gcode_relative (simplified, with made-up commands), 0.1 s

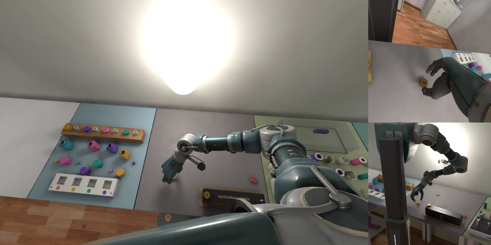R 295 6 47, -1 -1 -100, -55 83 0, 40, tips 15 19 124, 24 74 125, 6 74 125, -10 40 66, -21 39 59. Base. Camera 121 -15 822, 52 -9 -85, -17 -99 0

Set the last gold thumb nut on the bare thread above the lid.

G91 G1 X0.0 Y0.0 Z0.0 A0.0 B0.0 C0.0 S40.6
